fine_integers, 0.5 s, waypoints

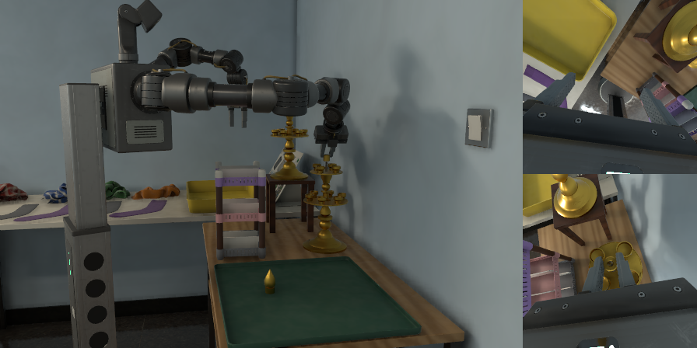R 677 -279 354, 28 58 -77, 90 -44 0, 22. L 587 244 438, 0 0 -100, 0 -100 0, 110. Base. Camera -354 -1553 545, 50 85 -16, 86 -51 0
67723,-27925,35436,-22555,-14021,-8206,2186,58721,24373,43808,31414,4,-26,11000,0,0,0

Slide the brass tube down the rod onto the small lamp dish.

67690,-27924,32011,-22558,-14011,-8215,0,58739,24336,43814,31418,8,-32,11000,-1,-4,1
